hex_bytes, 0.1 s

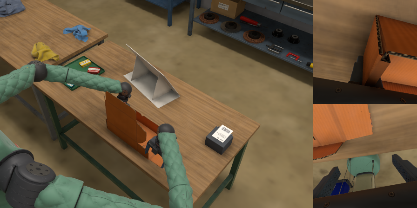R 3 1371 941, -25 96 -8, 73 14 -67, 110. L -229 1445 1298, -23 94 -26, 75 0 -67, 9. Base. Camera 2251, 1 71 70, 100 -1 0

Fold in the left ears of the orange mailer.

80680A800800800800012800800800800800800FD0800800800
